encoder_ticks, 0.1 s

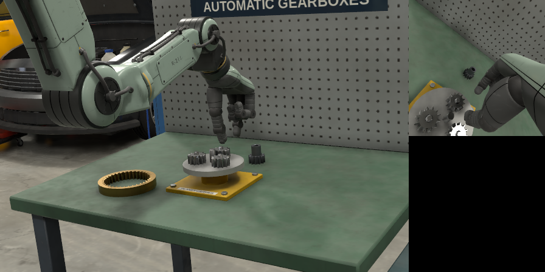R joints -3 13 92 -1 -68 2, 668 44 116, -1 0 -100, 100 1 -1, 23, tips 20 27 148, 20 86 150, 8 53 85, -13 49 77. Torso joints 788. Base. Camera -439 -682 456, 79 57 -25, 56 -82 -8
2016,2196,3095,2032,1270,2076,23,20,27,148,20,86,150,8,53,85,-13,49,77,788,0,0,2048

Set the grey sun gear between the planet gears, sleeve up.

2012,2274,2969,2032,1318,2076,23,20,27,148,20,85,150,8,53,88,-13,49,79,788,0,0,2048
